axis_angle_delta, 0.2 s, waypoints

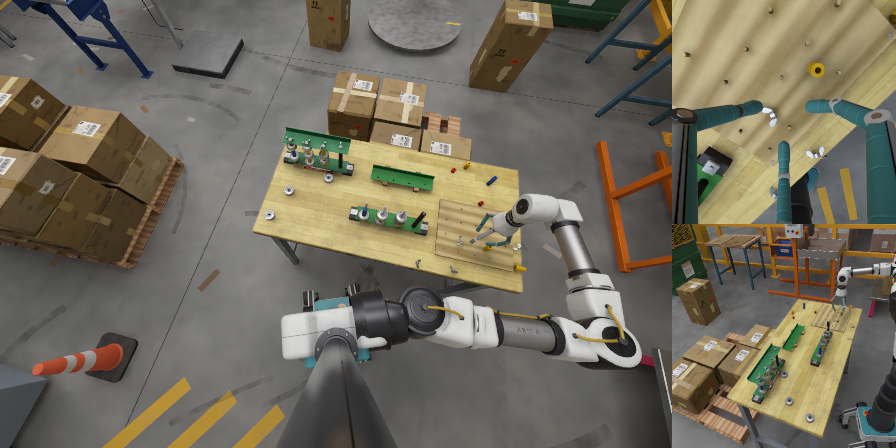R 261 -630 106, 0 1 -100, -97 22 0, 59, tips 0 -36 199, 31 18 199, -31 18 199. Base. Camera 39 -20 1045, 36 -4 -93, -13 -99 -1

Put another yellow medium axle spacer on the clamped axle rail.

position: -2.3 -5.3 -2.1; rotation: -0.74 -0.24 0.63 0.5; gripper: 5.8; thumb: 0.0 0.0 0.0; index: 0.0 0.0 0.0; middle: 0.0 0.0 0.0
base: 0.0 0.1 0.0
